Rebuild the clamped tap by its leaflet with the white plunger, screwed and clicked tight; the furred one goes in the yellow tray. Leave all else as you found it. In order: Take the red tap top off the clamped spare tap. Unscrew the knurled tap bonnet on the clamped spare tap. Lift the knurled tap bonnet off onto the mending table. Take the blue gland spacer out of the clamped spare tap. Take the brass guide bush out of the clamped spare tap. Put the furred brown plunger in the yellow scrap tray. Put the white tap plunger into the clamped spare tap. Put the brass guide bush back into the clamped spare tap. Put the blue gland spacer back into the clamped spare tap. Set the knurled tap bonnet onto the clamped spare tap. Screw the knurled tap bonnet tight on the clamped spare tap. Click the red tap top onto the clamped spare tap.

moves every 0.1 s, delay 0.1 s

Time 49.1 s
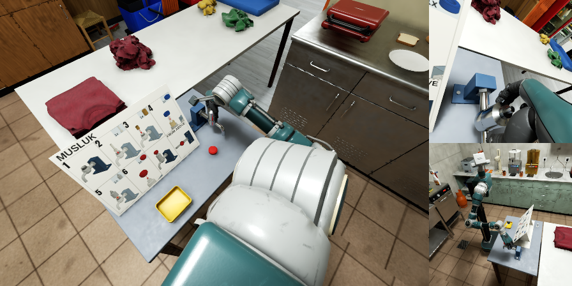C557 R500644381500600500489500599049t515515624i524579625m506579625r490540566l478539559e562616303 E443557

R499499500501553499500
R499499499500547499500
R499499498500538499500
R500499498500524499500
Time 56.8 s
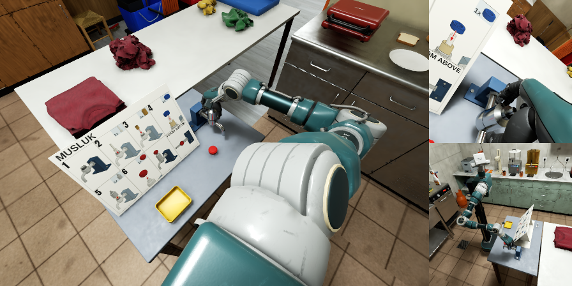C557 R500643381500600500449500586049t515515624i524578625m506579625r490540566l479539560e579595312 E443557

R500500500500554499500
R499499500500553499500
R500500500500553499500e454524515
R501500500500548499500
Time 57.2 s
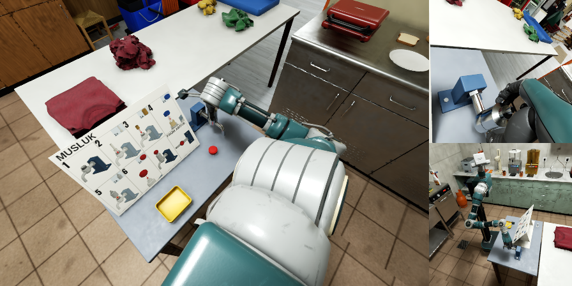C557 R500643381499600500524500597049t515515624i524578625m506579625r490540566l479539560e563609314 E443557

R501500500500541499500
R500500498500527498500
R500499498499512498500
R501499498499503499500
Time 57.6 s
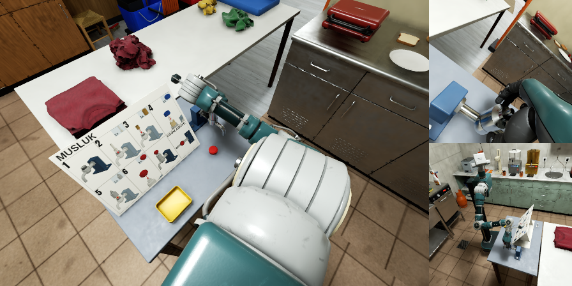C557 R500643381500600501568500573049t515515624i524578625m506579625r490540566l479539560e550614316 E443557

hold
hold
hold
Rt500504500i500497500m500497500
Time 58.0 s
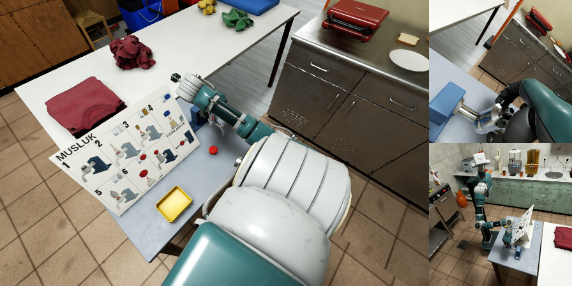C557 R500643381500600500569500573049t515515624i524578625m506579625r490540566l479539560e550614316 E443557

Rt500505500i500495500m500495500
Rt500505500m500495500
Rt500505500i500495500m500495500
Rt500504500i500495500m500495500
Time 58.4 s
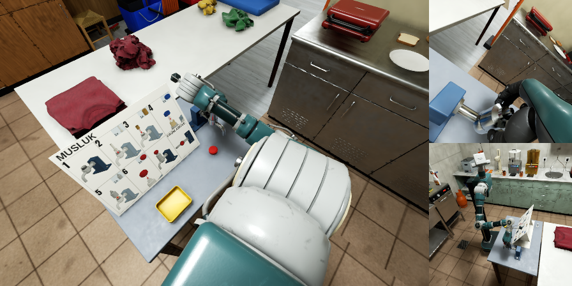C557 R500643381500600500569500573038t515520624i524573625m506574625r490540566l479539560e550614316 E443557

Rt500504500i500495500m500495500
Rt500499500i499501500m500498500
Rt501506499i499498499m500498499l500500499
Rt501511498i499495499m500496498r500500497l500500497
hold
R501499499500497500500t501510498i499494499m500495499r500500497
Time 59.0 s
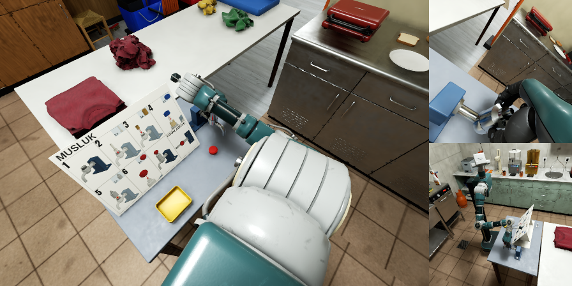C557 R500643381500600500569500573034t515522624i524572625m506571625r490540564l479539558e550614316 E443557

R501499499500485500500r500500497l501501498
R500500498500471500500l501501498e534485496
R500500498500459500500i500494499r500500497l501501498
R500500497500452500500t500510498r500500497l500500498
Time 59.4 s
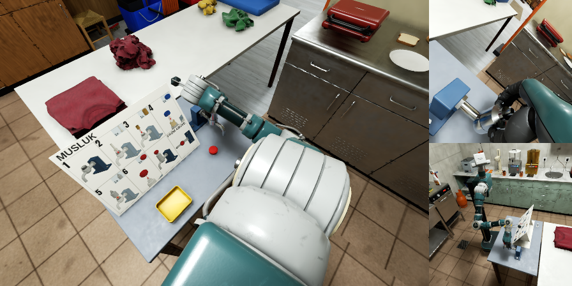C557 R500643381501600500545500589034t515522624i523572625m506571625r490540561l479540555e562608315 E443557

R499500497499450500500t500511498i500493499m500495498l500500498
R499500497499449500500t500512498i499492499m500494498r500501497l500500498
R499500496499449501500t500513497i499491498m500492497l500501498
R499501496499450501500m500492498
